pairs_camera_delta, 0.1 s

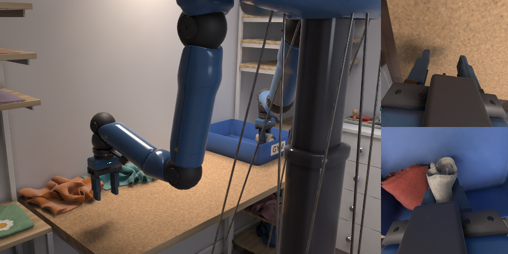R 353 73 1872, 3 96 29, 71 -23 67, 29. L -267 208 1239, -2 97 25, 71 -17 68, 54. Base. Camera 615, 1 -97 -26

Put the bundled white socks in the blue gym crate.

R: position x=+1 y=+6 z=+1 rotation rx=-0.1 ry=-0.1 rz=+0.2 grip=-1 | L: position x=+0 y=+0 z=+0 | base forward=+0 left=+0 turn_left=+0.0
